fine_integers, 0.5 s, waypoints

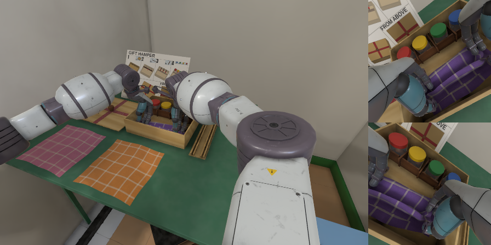R 935 20 840, -35 3 -94, 93 -9 -35, 30, tips 21 33 153, 30 83 155, 6 83 155. L 934 204 840, -35 3 -94, -93 9 35, 30, tips 21 -32 153, 30 -83 154, 6 -83 154. Base. Camera 312 -190 1376, 77 22 -60, 29 -96 1
93525,2027,83976,-21217,-19236,3540,2973,2148,3290,15345,2994,8284,15493,585,8323,15466,93398,20388,84029,19382,-21226,-3799,3019,2149,-3246,15350,2953,-8316,15446,572,-8293,15445,0,0,0

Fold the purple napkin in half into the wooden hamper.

93643,2003,84812,-21277,-19287,3473,2981,2175,3301,15340,2971,8301,15530,589,8342,15486,93611,20343,84871,19423,-21275,-3698,3060,2169,-3180,15364,2957,-8325,15445,570,-8284,15448,14,6,-1
